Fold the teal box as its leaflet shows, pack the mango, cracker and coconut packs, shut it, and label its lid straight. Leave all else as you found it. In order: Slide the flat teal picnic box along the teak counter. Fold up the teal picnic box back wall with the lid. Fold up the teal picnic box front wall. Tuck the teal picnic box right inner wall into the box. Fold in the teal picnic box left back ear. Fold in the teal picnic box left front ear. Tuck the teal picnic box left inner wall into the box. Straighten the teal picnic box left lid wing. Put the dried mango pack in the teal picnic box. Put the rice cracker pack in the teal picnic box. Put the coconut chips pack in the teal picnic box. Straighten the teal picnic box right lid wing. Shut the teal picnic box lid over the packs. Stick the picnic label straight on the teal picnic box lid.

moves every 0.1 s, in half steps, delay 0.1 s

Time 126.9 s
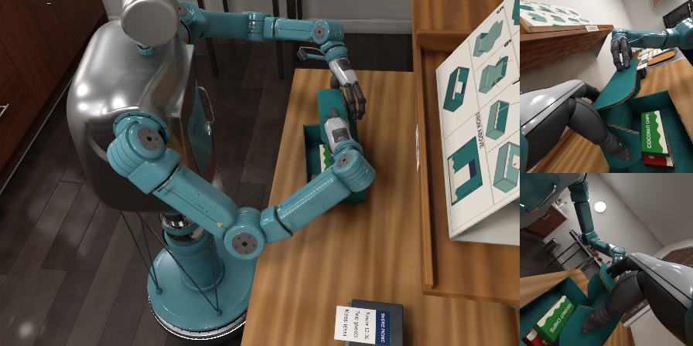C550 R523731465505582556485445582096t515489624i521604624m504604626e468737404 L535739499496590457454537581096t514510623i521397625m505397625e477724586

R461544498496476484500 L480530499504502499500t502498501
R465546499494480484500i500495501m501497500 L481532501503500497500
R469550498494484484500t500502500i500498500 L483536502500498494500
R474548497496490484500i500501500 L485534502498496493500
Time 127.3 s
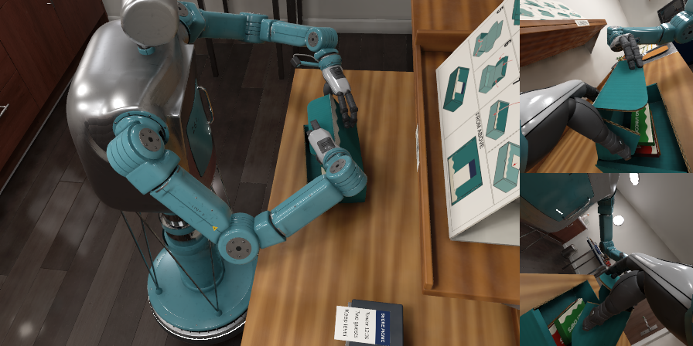C550 R515740465507583555465451580093t515493625i521599626m504603625e463741403 L530745499496592460455534583096t516510624i521397625m505397625e474726588

R480546497501498488500t499499500i500501500m500499500 L489532503496496493500
R485540496504504491500i500501500 L493526504496496493500
R488536497504510493500t500499500 L495520505496498493500
R494528500498516491500 L497514503497498495500t500499500
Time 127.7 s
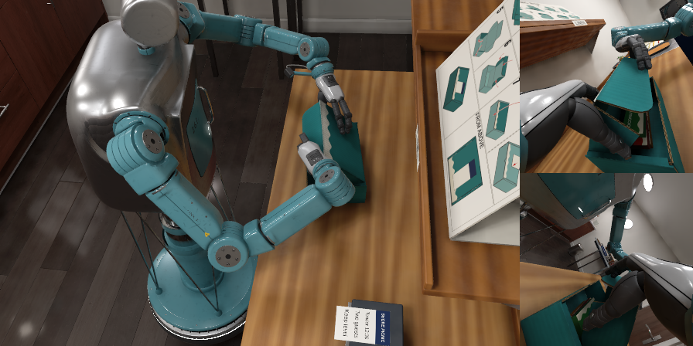C550 R511749464512583555458454578094t515493624i521600626m504604625e456746401 L528751500502591458455538581096t516509624i521397625m505397625e468730591

R500516508490524491500 L500508502499500498500
R507514512484530492500 L500506500500504500500
R511514513483532494500 L500506498502506500500
R510512511487526495500 L499504498502506500500t499500500
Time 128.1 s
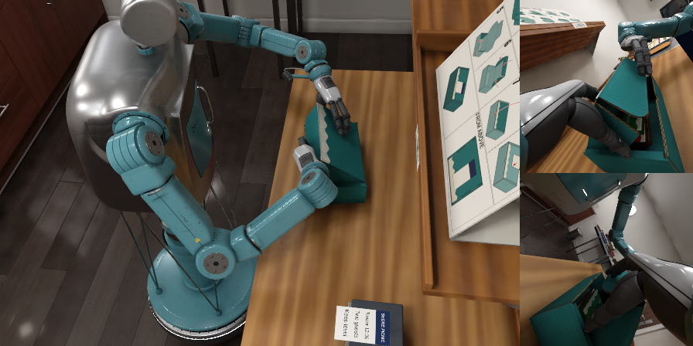C550 R510753465527584546468462587095t512493624i521600626m505604625e449750399 L527753500505590457457541580096t516508624i521396625m505397625e467731592

hold
Lt501500500i501502501
Lt501501500
Lt499500500
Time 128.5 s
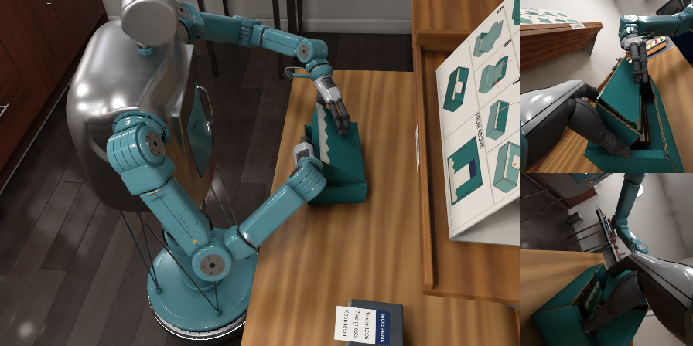C550 R511755466535586538477469592095t513492624i521600626m505603625e447751399 L527753500504590457458540581096t516509624i520396625m505397625e467730591

R504502501500502502500
R503504503496502501500 L499506498502504500500i502503500
R503508505490502498500 L497508495505508503500
R503510505486502497500 L495508495507512504500i502503501
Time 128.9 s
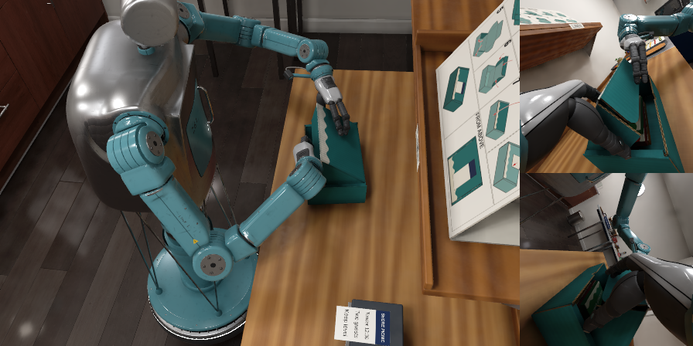C550 R511755466535587536477471593095t513492624i521600626m505603625e447751399 L527753500503591458459540582096t516509624i520396625m505397625e468730591

R501510504485502496500 L496508493510516502500t498500500
R501508504486500497500 L494510492512520503500i502504501
R501508502488498497500 L490510489513522505500i502505501
R501508502488498497500 L488512489515524506500i503506501
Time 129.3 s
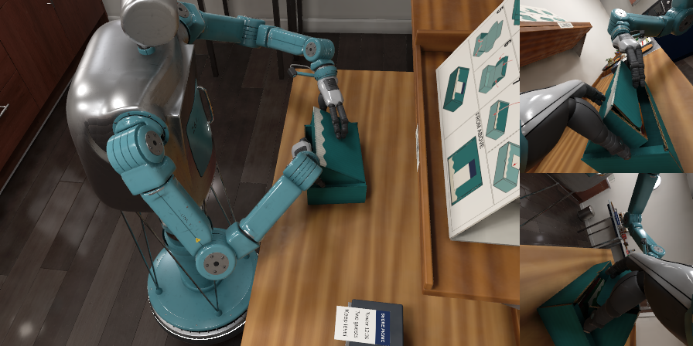C550 R511757466538589526475482595095t513492624i521600626m506602625e448750399 L526754499497593464468533589096t515509624i520397625m505397625e471729588

R501506502490498498500 L487514488517528504500i504507502
R501504502494498499500 L488514491515524504500i504508502
L489510495510514502500i504509503
L488512497i504510503
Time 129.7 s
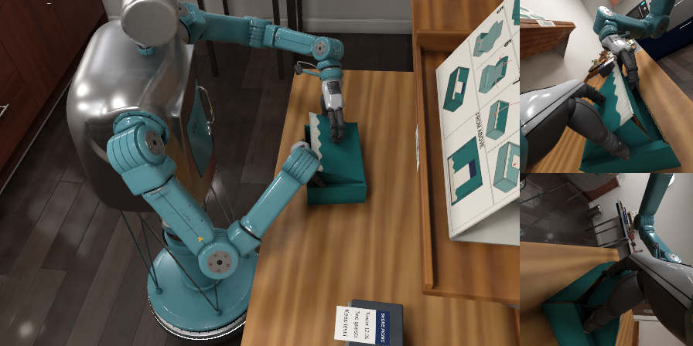C550 R511758466540589521473490596095t513491624i521600626m506603625e450749399 L525754498491596472480525595096t514510624i519398625m505397625e477727583

Lt501500500i505512503
Li505512503
R500496500 L488514497508508502500t501499500i505513503
R490486498 L487518495515514500500i506513503
R484478492501504504500 L485520494519516499500e519484484
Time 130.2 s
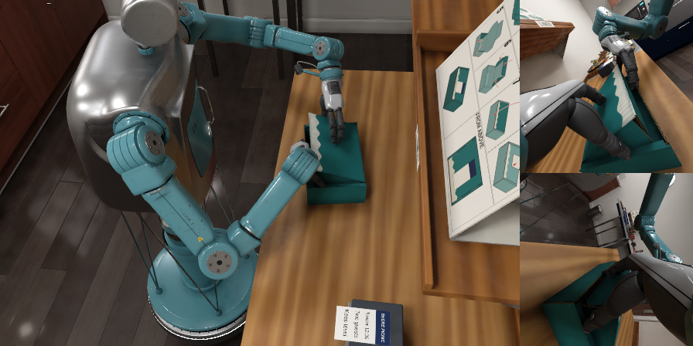C550 R510758466540589521473490596096t513491624i521600626m506603625e450749398 L525754498491596473481525595096t515510624i519400626m505397625e477726583

R485474480502510509500 L485516494521516497500
R486474465504518517500i500502499m497499500 L485516494521516497500
R486474451504524524500t500499499i500503499 L487516495519516497500
R483476446503526528500 L493510496517514496500i501503500
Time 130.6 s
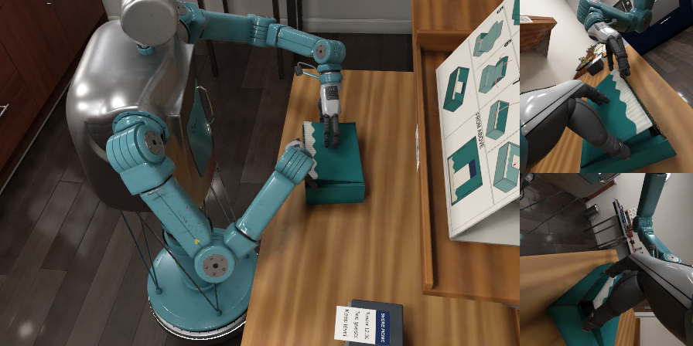C550 R506754463537591520477488597095t515492624i521600626m506604625e448748395 L523756497491598484489515598093t515510623i523406627m505397625e480723580

R481478446503528528500t500499500e486494476 L492510498516512496500i501501500
R481478444503528528500t500499500 L494508499513508497500t501498500i501499499
R482478442503528528500 L496506499513506499500i500498500
R487484455502520523500 L496506499508506500500i500497499
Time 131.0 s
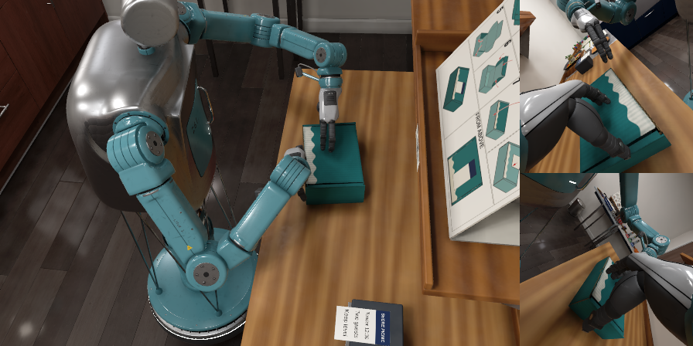C550 R501748450519597517502483598096t515491624i521603625m504603625e445746389 L521758497493600496498504600091t515509623i525409628m504397625e483721577

Li499497500
R501498496500502502500 Lt500501501i497494499m500500501
R500500500 L500504502504500501500i497491499m500499501
R500500500 Li497492498
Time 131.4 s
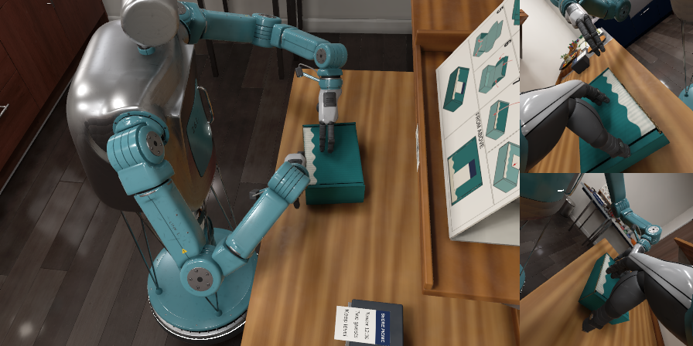C550 R499746444511598516513482598096t515491624i521603625m504603625e444745386 L521758497494600499501501600092t516508624i524405627m504397625e484721576

hold
Lm501500500
R501500473505514497500t500508500i500493500m500494500 L500500500t500503499i500497499m501496500
R500500428511542490500t500513500i500487500m500488500e416512472 L500492502i500497499
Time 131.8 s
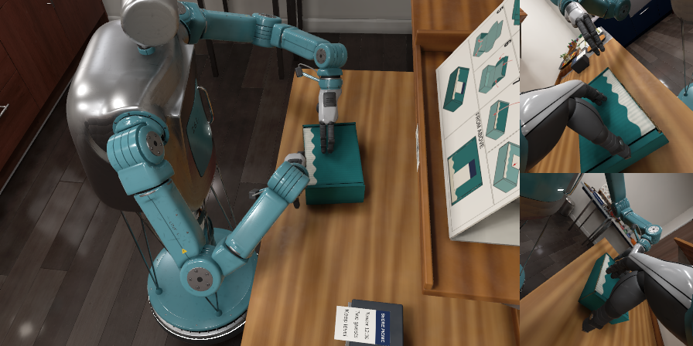C550 R499746444511598516513483598096t515491624i521603625m504603625e444745386 L521758497494600500501500600096t516509624i521397625m504396625e484721576

R498498394514562485500t500513500i500487500m500487500e378518475 L498484501m500496500
R497498384517566484500t500512500i500488500m500488500e374522492 L499480504m500499500
R499498384517566484500t500506500i500494500m500495500e384526516 L504480507502498500500m500501500
R500500386517568484500t500505500i500495500m500495500e402528537 L511482513502492499500
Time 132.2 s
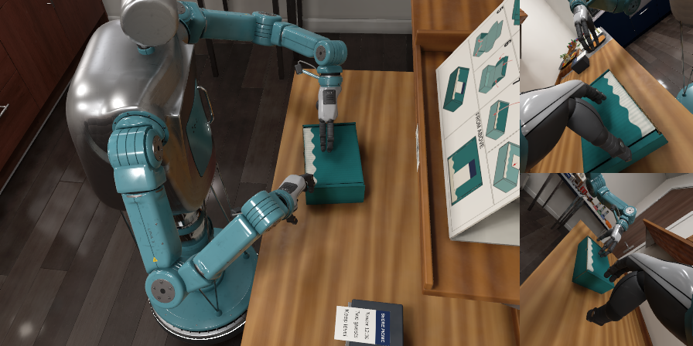C550 R500746425527594519547470583069t515505624i521588625m504589625e422748382 L521755497493600501501499600096t516512623i521394624m504392625e485719576

R501500385515568483500t500503500i500498500m500499500e417528551 L514480518505486497500
R498498386515568483500t500509500i500494500m500497500e437528558 L517480523509482498500
R498500386517568484500t500502500i500499500m500499500e457528563 L523480524511480497500
R502500387517570484500t500499500m500498500e475528566 L525482525511480497500
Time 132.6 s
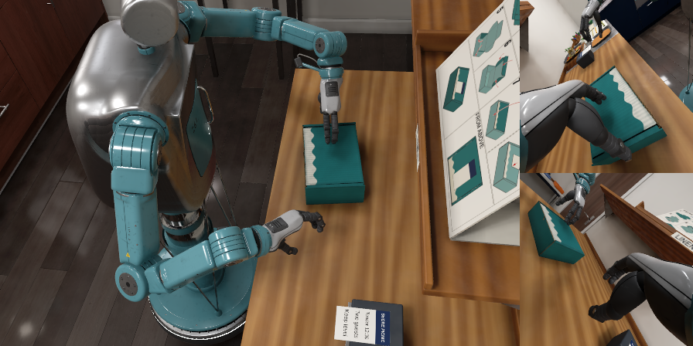C550 R500745403544589513573456553060t515510624i521584625m504586625e404754391 L523752501494600503493496600096t516512623i521394624m504394625e485716579

R502500387517570484500e496526565 L523480524509478496500
R502500389517568484500e515526564 L522480526509478496500
R503500410512556487500e522520549 L517484521509484498500
R504500445506534491500e514510526 L511490513506490500500
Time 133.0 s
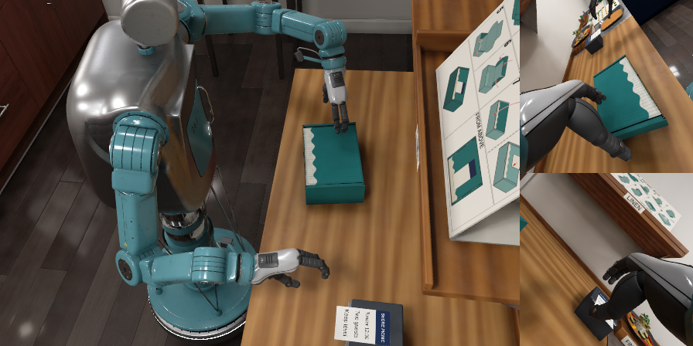C550 R501744375558581495581442500058t515511624i521583625m504584625e402759404 L529747507496599511475489596096t516512623i521394624m504394625e486712581

R502500476503516495500e504504509 L505496505
Re501502504
hold
hold
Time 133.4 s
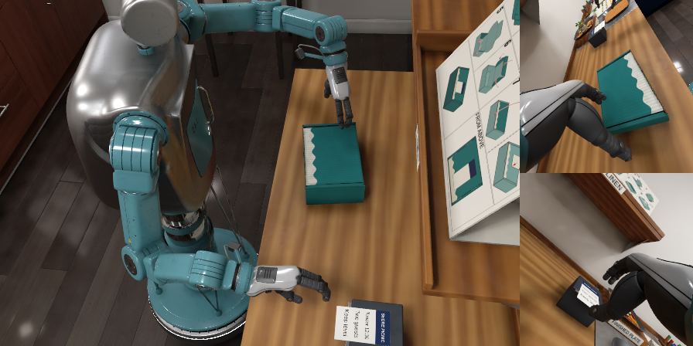C550 R501744367560579488577438485058t515511624i521583625m504584625e403760407 L530746509495599513471486595096t516512623i521394624m504394625e486711581

hold
R505518495497500487500t500503500i500497500m500497500e475498510
R511534490495500472500t500505500i500495500m500495500e457498522
R509542488492500465500t500505500i500495500m500495500e456496520
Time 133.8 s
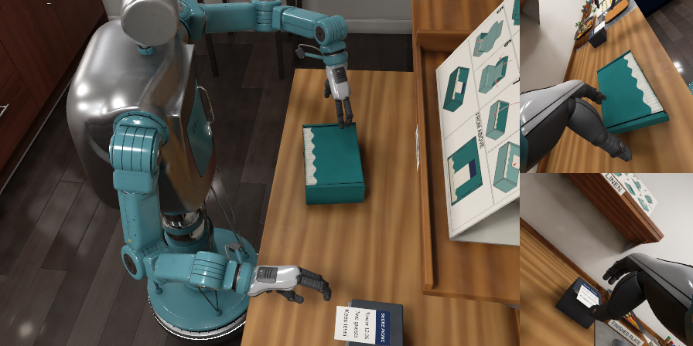C550 R502745367563576488575435485057t515511624i521583625m504583625e402760408 L530745509495599513471486595096t516512623i521394624m504394625e486711581

R509540488492498465500t500505500i500495500m500495500e460490504
R507538487494500467500t500504500i500495500m500495500e466486487
R504538485495502472500t500504500i500495500m500495500e495500505
R508536484496502476500t500503500i500495500m500495500e538520539
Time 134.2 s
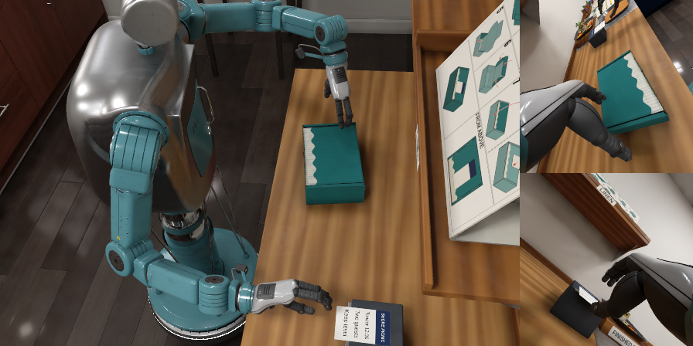C550 R504752364579560485559420489046t515516624i521577625m504577625e393758409 L530745509495599513471486595096t516512623i521394624m504394625e486711581

R518528488496502476500t500504500i500495500m500495500e570528555
R527522492495500478500t500504500i500495500m500495500e575522546
R531516493494500482500t500504500i500495500m500495500e568512526
R531512493495500486500t500504500i500495500m500495500
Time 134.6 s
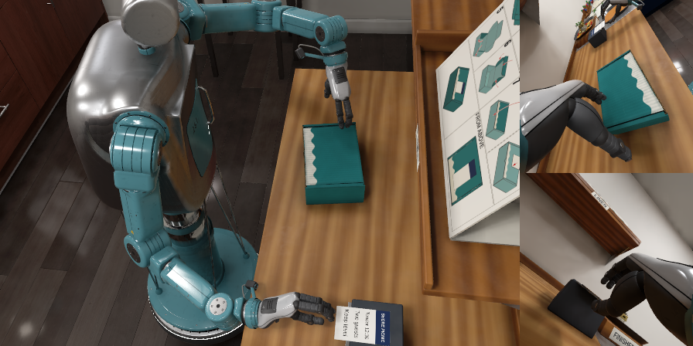C550 R508759361589542483541409491034t515521624i521570625m504570625e405763419 L530746509495599513471486595096t516512623i521394624m504394625e486711581

R526510494498500491500t500504500i500495500m500495500
R517506496500500494500t500504500i500495500m500495500
R509502498t500504500i500495500m500495500
Rt500504500i500495500m500495500 L500500500
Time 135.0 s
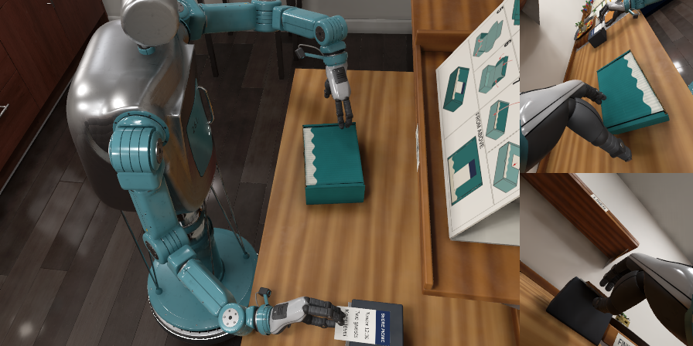C550 R514761360592534482533406493024t515525624i521564625m504564625e415764420 L530745509495599513471486595096t516512623i521394624m504394625e486711581

Rt500504500i500495500m500495500
Rt500505500i500495500m500495500
Rt500505500i500495500m500495500
Rt500505500i500495500m500495500
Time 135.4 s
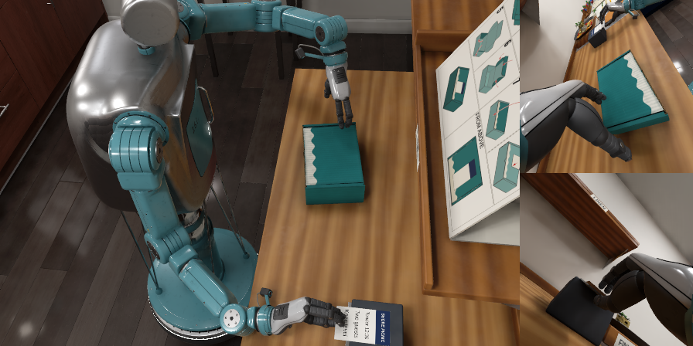C550 R514761360592534482533406493013t516530624i521558625m504558625e415764420 L530746509495599513471486595096t516512623i521394624m504394625e486711581

Rt500505500i500494500m500495500
Rt499505500m500495500
Rt499505500
R502492500t500505500i500499499m500500499
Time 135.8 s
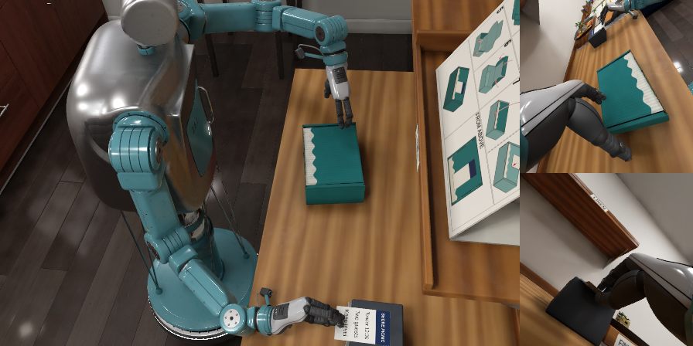C550 R514761360592534482533406493001t515536624i521552626m504553626e415764420 L530745509495599513471486595096t516512623i521394624m504394625e486711581

R504474499t500503499i500496499m500498499
R509460498t501508497i500492497m500496498
R513456497t501513495i499488496m500494498
R516456496t502515494i499489495m500494497
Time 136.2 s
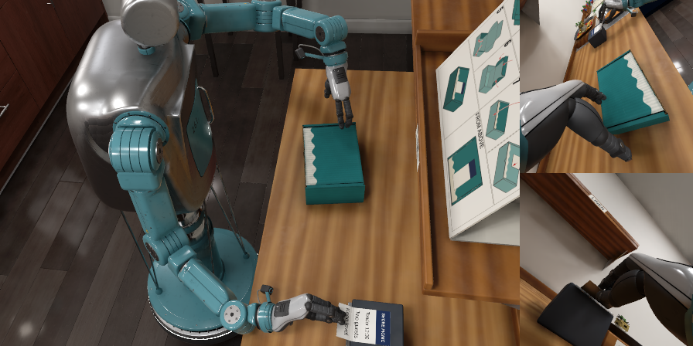C550 R515756360592534482533406493000t515538624i521550626m504551625e414763419 L530746509495599513471486595096t516512623i521394624m504394625e486711581

R519458497t502515494
R522460495i498490496
R522458495
R516458496e492492465
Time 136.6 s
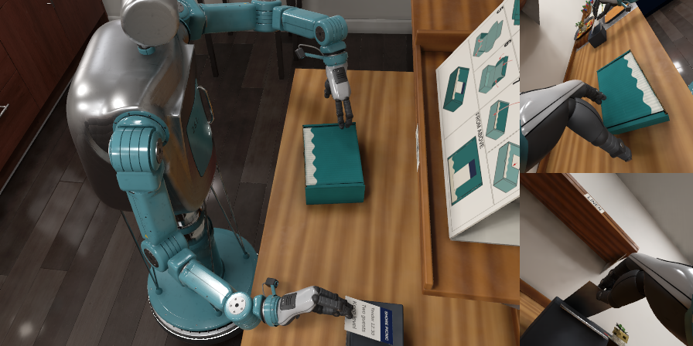C550 R519747359592534482534406493000t515539624i522549625m504550625e414763413 L530746509495599513471486595096t516512623i521394624m504394625e486711581

R509462498
R504474501
R502486500
hold
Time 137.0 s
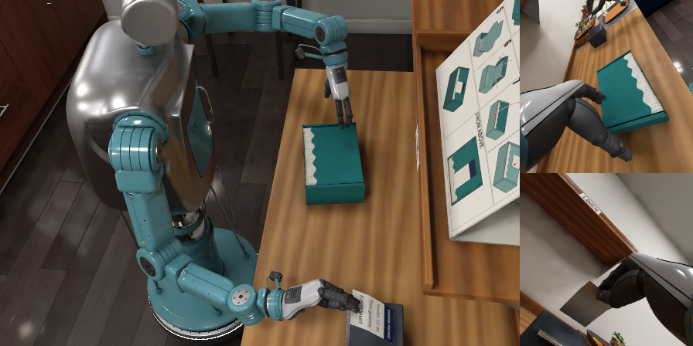C550 R522739358592534482533406493000t515539624i520549625m504550625e413761407 L530745509495599513471486595096t516512623i521394624m504394625e486711581

hold
R499498543
R498496588504498499500e453500515
R497496609506498500500e441496505
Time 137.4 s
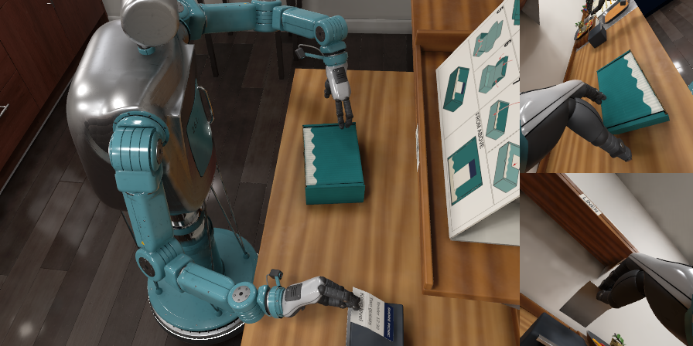C550 R522739362592534482533406493000t515539624i520549625m504550625e411761408 L530746509495599513471486595096t516512623i521394624m504394625e486711581

R497496609504496499500e449492499
R499494607504496499500e456486478
R500494605504496499500e467480460
R498496605504496499500e482488473
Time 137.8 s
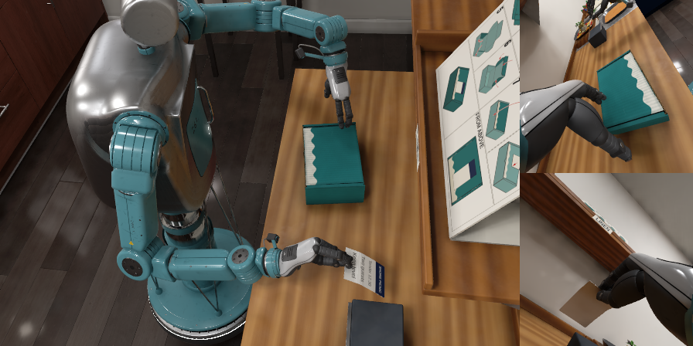C550 R521738385593535485533406490000t515539624i520549625m504550625e400759406 L530745509495599513471486595096t516512623i521394624m504394625e486711581

R498494605506496500500e497500503
R497496607
R497496607504498499500
R498500605504496499500
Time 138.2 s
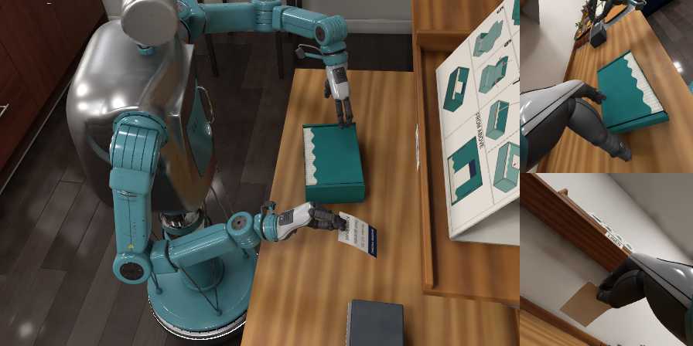C550 R521737409593535488533407487000t515539624i520549625m504550625e398759406 L530745509495599513471486595096t516512623i521394624m504394625e486711581

R500500605504496499500e514514541
R500504605e522510526
R499506607504498499500e530508512
R497506607504496499500e540508504
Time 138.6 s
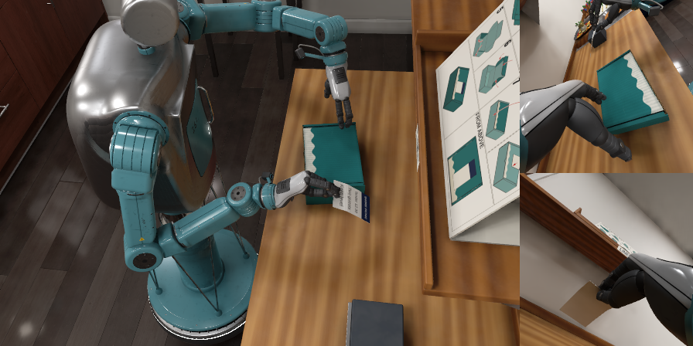C550 R520737432593535490533407485000t515539624i520549625m504550625e401762415 L530746509495599513471486595096t516512623i521394624m504394625e486711581

R498506605e550508505
R498506605502496500500e559506511
R499506607504496501500e564504516
R497508607504496501500e557504535
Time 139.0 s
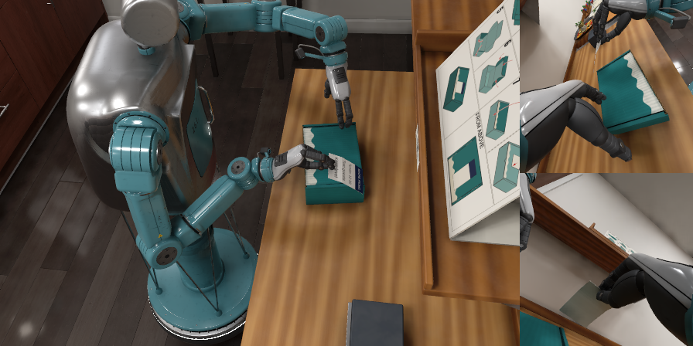C550 R520738452594534492533407483000t515539624i520549625m504550625e412763417 L530746509495599513471486595096t516512623i521394624m504394625e486711581

R499508601e537504557
R499506576502498500500e520502553
R498502547
R499500520502498500500t502516494m501496498
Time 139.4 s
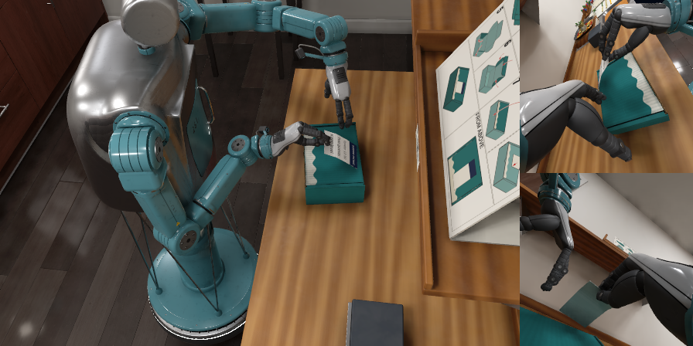C550 R519740475594534495533407482000t515539624i520549625m504550625e420764427 L530746509495599513471486595096t516512623i521394624m504394625e486711581

R500500506
hold
hold
R496510499487494501500 L498502485
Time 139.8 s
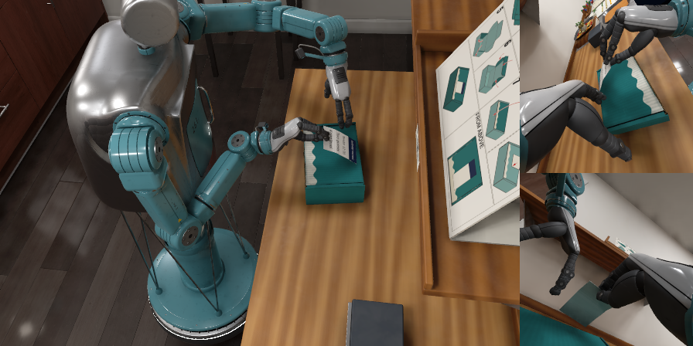C550 R519740478594535496533408481000t515539624i520549625m505550625e421764429 L530745509495599513471486595096t516512623i521394624m504394625e486711581

R492520500477488500500 L497504470
R485530500482490499500 L497504464500498498500
R481534501490494499500 L497504464
R479538503 L495506464
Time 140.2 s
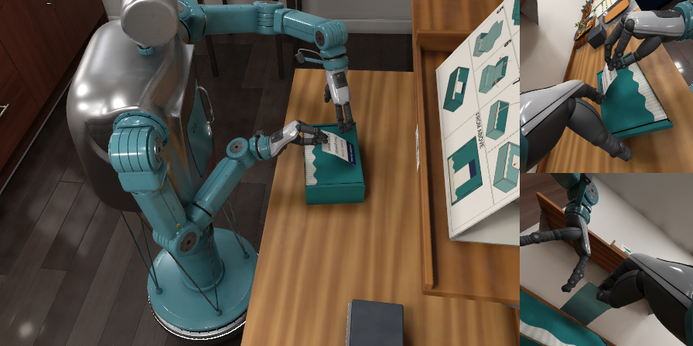C550 R518744478594534497534406494000t515539624i520549625m505550625e420764424 L530746504496599514470486594096t516512623i521394624m504394625e487711578

R479538501 L497510462
R486532498 L498518458
R492526500 L501526457
R494522500 L503534466
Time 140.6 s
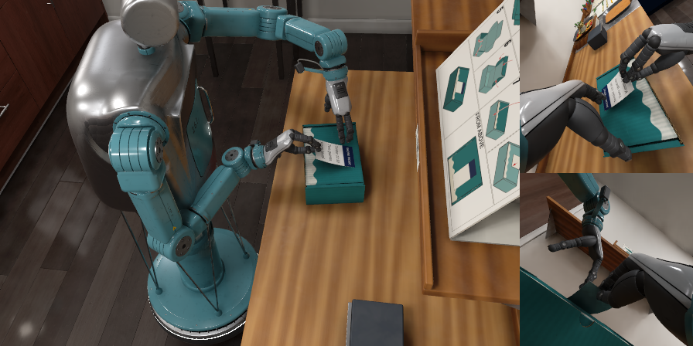C550 R513751478594534498534406496000t515539624i520549625m505550625e417764421 L529749496496599514470486594096t516512623i521394624m504394625e489713572

R494518500 L502540476
R496510501 L501536488
L500528498
L500520502
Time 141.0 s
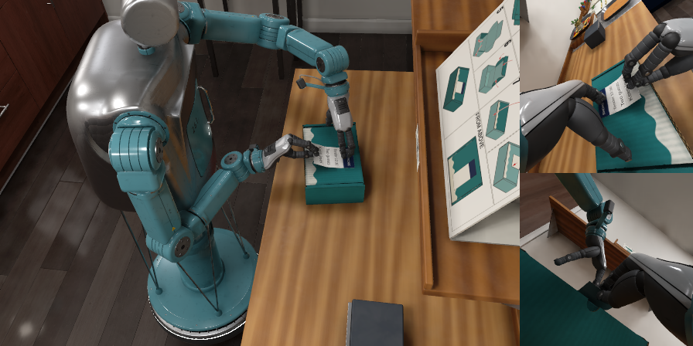C550 R512755479594534498534406496000t515539624i520549625m505550625e416764421 L530756490496599513470486594096t516512623i521394624m505394625e490716567

Lm499498500
hold
Lm499497501
hold
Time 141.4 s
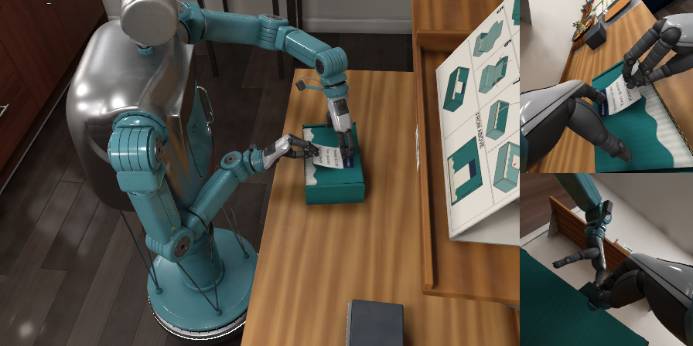C550 R512755479594534498534406496000t515539624i520549625m505550625e416764421 L530757489498599511470489595096t516512623i521394624m505395625e489717567

hold
Rt502514495i500492497m500497499 Lm499496501
Rt501506498i500497499m500499500
Rt500499500i500501500m500501500 Lm499495501
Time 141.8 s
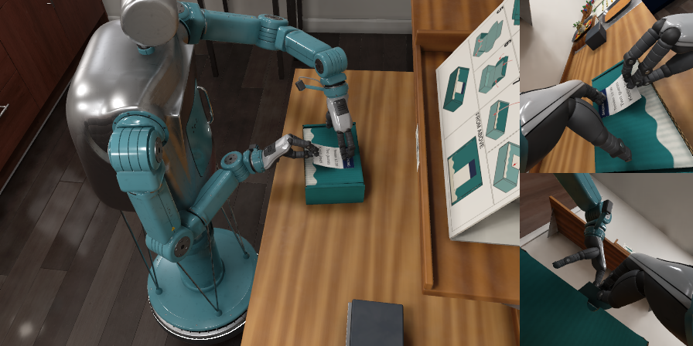C550 R512755479594534498534406496000t515539624i520549625m505550625e416764421 L530757489498599511470489595096t516512623i521394624m504396625e489717568

hold
Rt500498500i500502501m500502500 Lm499494500
Rt500499500i500504501m500503500
Rt501497500i500508501m500506500
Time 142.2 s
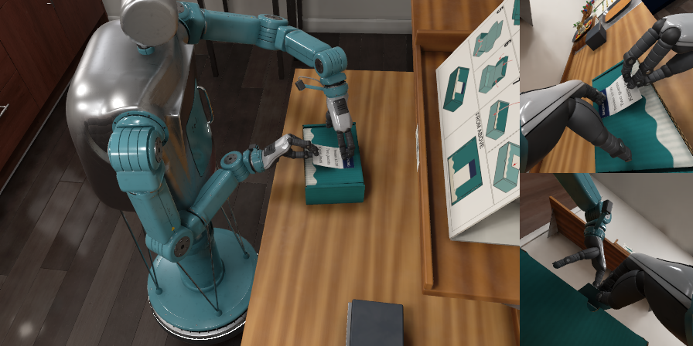C550 R512755479594534498534406496000t514536624i520548625m505551625e416764421 L530757490498599511470489595096t516512623i521394624m504395626e489717568

Rt501492500i500514500m500510500 Lm498494499
Rt501491499i500510499 Lm498493499
Rt501492499i501510499
Ri501505500
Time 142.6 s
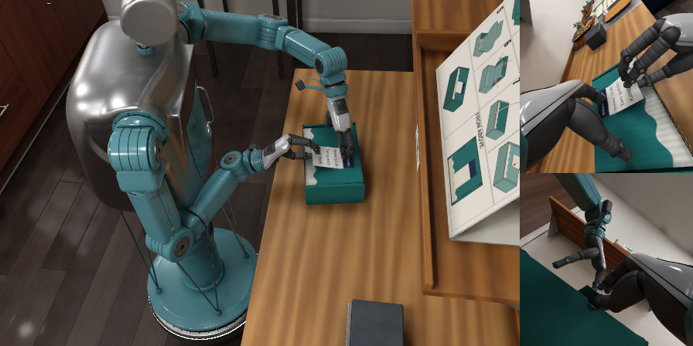C550 R512755479594534498534406496015t514529624i520557625m504560625e416764421 L530757490498599511470489595096t516512623i521394624m504395625e489717568

Rt501496500
hold
Rt501496501 Lm499493500
hold
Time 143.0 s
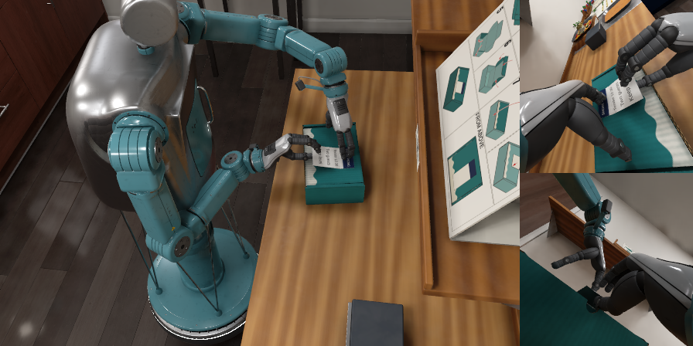C550 R512754479594534498534406496019t515528623i521562625m504562625e416764421 L530757490498599511470489595096t516512623i521394624m504395625e489717568

R500504500500500502500 Lm499492500
R500502500t501496501
R500500500
R498498500t501497501
